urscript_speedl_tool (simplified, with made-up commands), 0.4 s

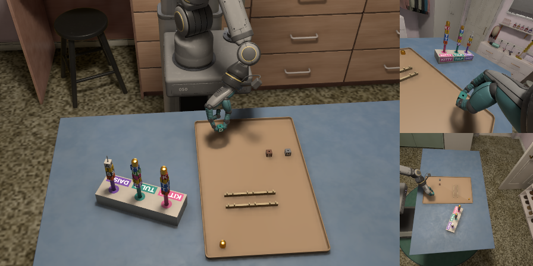R 58 927 936, 11 91 -41, -96 0 -27, 5, tips 13 26 104, 13 50 106, 5 37 56. Base. Camera 1852, 0 71 70, 100 0 0

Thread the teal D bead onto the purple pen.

speedl(in_tool([0.107, 0.217, -0.044, -0.15, -0.01, 0.30]), a=5)
rq_move(255)
set_thumb([0.000, 0.000, 0.000])
set_index([0.000, 0.000, 0.000])
set_middle([0.000, 0.000, 0.000])
set_base([0.000, 0.000, 0.000])
